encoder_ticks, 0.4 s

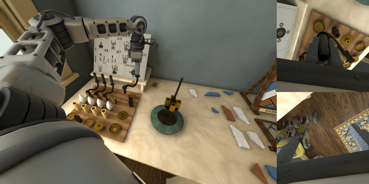R joints 24 116 14 109 129 -115 26, 250 -390 441, 0 0 -100, 0 -100 0, 110. L joints 111 57 -107 90 -78 91 -27, 470 324 238, -2 0 -100, -86 -52 2, 19. Torso joints 472. Base. Head 36 44. Camera 106 49 509, 58 43 -69, 59 -80 0
2317,3364,2209,3292,3516,737,2346,110,3305,2694,828,3077,1160,3083,1741,19,472,0,0,2048,2463,2545

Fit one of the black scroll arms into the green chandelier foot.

2318,3363,2208,3293,3516,737,2347,110,3296,2542,881,3031,1191,3103,1656,0,472,0,0,2048,2462,2545
